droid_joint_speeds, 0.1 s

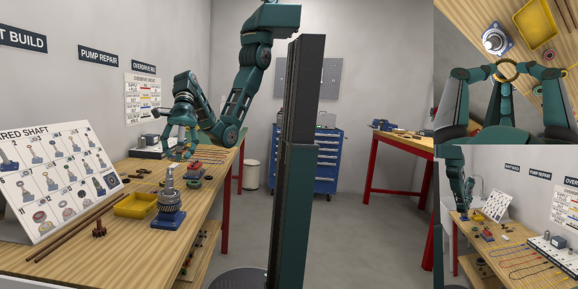R joints -42 21 123 36 -108 143, 335 318 192, 8 10 -99, 18 -98 -8, 39, tips 0 -26 151, 26 15 152, -25 14 152. Torso joints 748. Base. Camera 209 1095 381, 1 -98 -19, -100 -2 4

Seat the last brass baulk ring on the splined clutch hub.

[-0.27, 0.61, -0.99, -0.24, 0.06, 0.08, 0.83, 0.000, 0.000, 0.000, 0.000, 0.000, 0.000, 0.000, 0.000, 0.000, 0.000, 0.000, 0.000, 0.00]
